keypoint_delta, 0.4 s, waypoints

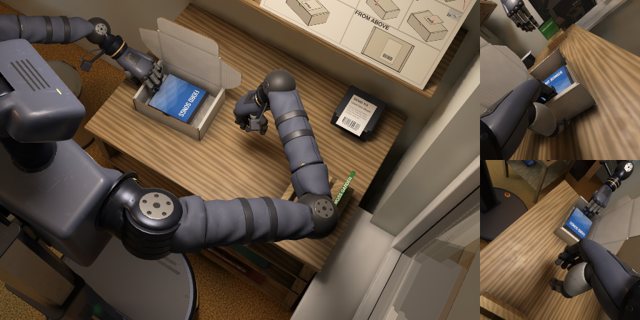R 78 1265 664, 27 95 -14, -85 31 43, 27, tips 15 26 124, 21 68 125, 3 68 125, -12 69 122, -27 71 110. L -235 1410 870, 19 98 -10, -87 21 44, 24, tips 15 -28 124, 20 -66 125, 4 -66 126, -12 -66 121, -28 -69 109. Base. Camera 2228, 3 91 41, 100 -3 0

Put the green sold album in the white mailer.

R613495418521487486517499490t500499500i500500500m501500500r500500500l500500500 L500500500496501502504499498t500500500i500500500m500500500r500500500 B500500500
